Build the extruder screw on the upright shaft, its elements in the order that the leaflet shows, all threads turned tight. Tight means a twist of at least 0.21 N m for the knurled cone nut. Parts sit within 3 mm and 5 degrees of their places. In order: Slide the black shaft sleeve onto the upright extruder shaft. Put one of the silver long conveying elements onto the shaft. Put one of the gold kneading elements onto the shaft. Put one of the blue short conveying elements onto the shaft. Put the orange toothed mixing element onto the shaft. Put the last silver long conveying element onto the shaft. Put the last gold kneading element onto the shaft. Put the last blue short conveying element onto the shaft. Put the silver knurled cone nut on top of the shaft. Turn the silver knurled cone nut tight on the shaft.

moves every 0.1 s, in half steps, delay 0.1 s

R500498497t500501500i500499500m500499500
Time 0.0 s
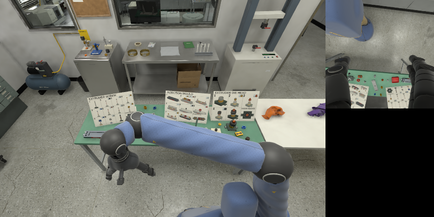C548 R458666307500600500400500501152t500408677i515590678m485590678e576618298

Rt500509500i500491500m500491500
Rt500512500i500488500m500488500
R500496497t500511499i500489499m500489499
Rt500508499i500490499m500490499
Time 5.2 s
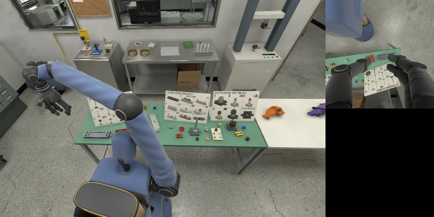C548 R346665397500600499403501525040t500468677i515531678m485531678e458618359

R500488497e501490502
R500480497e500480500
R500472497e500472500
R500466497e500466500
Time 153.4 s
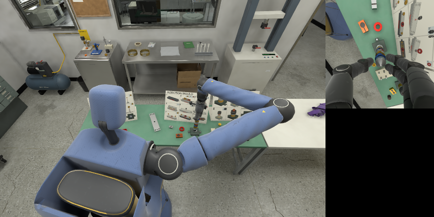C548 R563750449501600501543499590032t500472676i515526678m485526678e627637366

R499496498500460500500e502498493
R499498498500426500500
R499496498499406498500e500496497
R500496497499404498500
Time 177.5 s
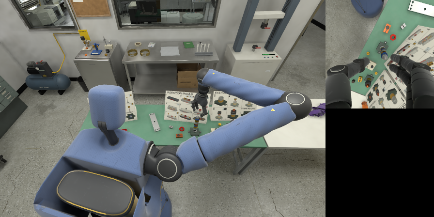C548 R559722440502600502457499590055t500461676i515538678m485538678e623616354

hold
hold
hold
hold
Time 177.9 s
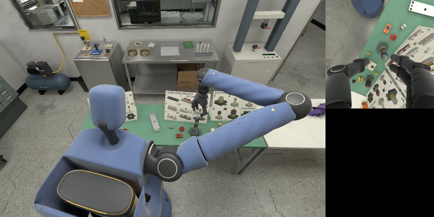C548 R560723440501600501457500590055t500461676i515538678m485538678e623616354

hold
hold
hold
hold
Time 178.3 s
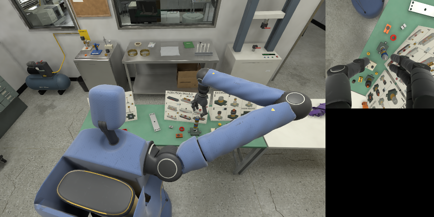C548 R560723440501600501457500590055t500461676i515538678m485538678e623616354

hold
hold
hold
hold
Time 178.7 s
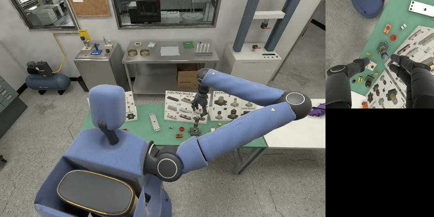C548 R560723440501600501457500590055t500461676i515538678m485538678e623616354

done
